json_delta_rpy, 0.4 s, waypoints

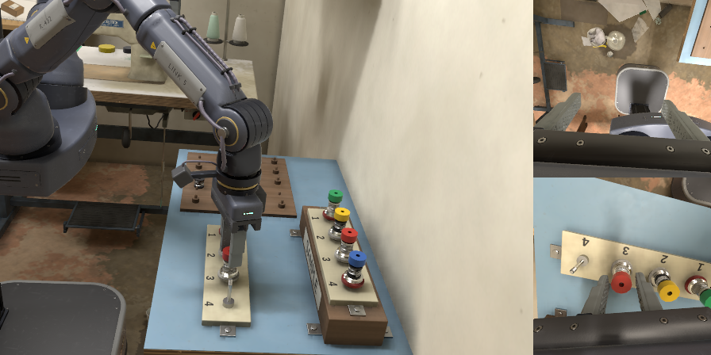R 494 -512 918, 0 0 -100, -28 96 0, 36. L 356 206 1124, 0 0 -100, 0 -100 0, 110. Base. Camera 429 -1270 1451, 13 88 -46, 99 -9 11

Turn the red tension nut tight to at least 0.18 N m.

{"right": {"position": {"x": -0.3, "y": -0.3, "z": 0.2}, "rotation": {"roll": 0.1, "pitch": 0.1, "yaw": 51.3}}, "left": {"position": {"x": 0.1, "y": -0.1, "z": 0.0}}}
